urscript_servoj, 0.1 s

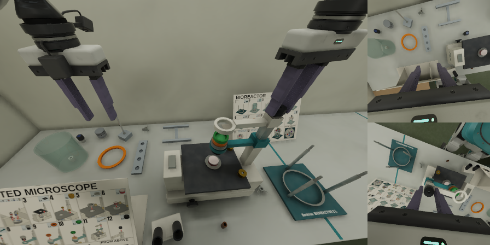R joints 121 47 -91 96 115 -109 -144, 426 -237 1176, 0 0 -100, -30 95 0, 38. L joints 120 51 -93 103 114 -106 59, 414 247 1149, 0 1 -100, 7 -100 -1, 55. Torso joints 388. Base. Head 2 42. Camera 154 3 1364, 74 3 -67, 4 -100 0
servoj([2.1146, 0.8123, -1.5856, 1.6807, 1.9996, -1.9001, -2.5131]) # right
rq_move(180) # right
servoj([2.1018, 0.8843, -1.6202, 1.7920, 1.9811, -1.8501, 1.0241]) # left
rq_move(145) # left
set_torso([0.388])
set_base([0.000, 0.000, 0.0000])
set_head([0.0377, 0.7346])

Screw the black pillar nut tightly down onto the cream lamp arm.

servoj([2.1099, 0.8125, -1.5775, 1.6807, 1.9961, -1.9041, -2.5525]) # right
set_base([0.000, 0.000, -0.0003])
